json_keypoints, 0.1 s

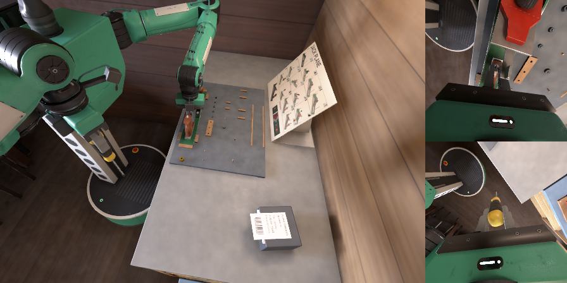R 375 -256 335, 0 1 -100, 94 -35 -1, 28. L 443 120 61, 2 -7 -100, 96 28 0, 9. Base. Camera 694 -435 716, -15 57 -81, 95 31 4
{"right": {"points": [376.0, -257.7, 454.7, 352.7, -247.7, 334.9, 398.1, -264.6, 334.5]}, "left": {"points": [441.0, 128.6, 180.5, 457.3, 123.9, 60.8, 429.0, 115.5, 60.9]}, "base": [0.0, 0.0, 0.000]}

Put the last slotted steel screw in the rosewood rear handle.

{"right": {"points": [376.1, -257.7, 454.9, 366.1, -252.6, 335.0, 385.1, -259.6, 334.8]}, "left": {"points": [441.0, 128.7, 178.5, 452.8, 122.7, 58.8, 433.5, 116.9, 58.9]}, "base": [0.1, 0.0, 0.000]}
